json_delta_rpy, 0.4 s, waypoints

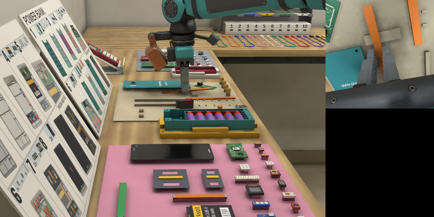R 792 -476 844, -6 -1 -100, -23 97 0, 11. Camera 606 818 1208, 18 -93 -31, -98 -19 1

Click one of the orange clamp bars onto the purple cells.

{"arm": {"position": {"x": -5.2, "y": 13.5, "z": 53.0}, "grip": 0.00}}
